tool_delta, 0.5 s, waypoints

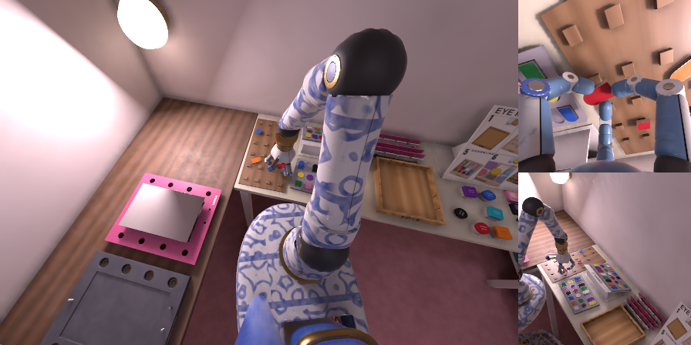R 90 687 411, 0 100 1, -45 -1 89, 25, tips 0 -23 132, 15 9 130, -17 11 132. Base. Camera 720, 0 87 49, 100 0 0

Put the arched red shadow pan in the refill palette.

R406442499501500441485t500505497i498498499m504494496 B500500501
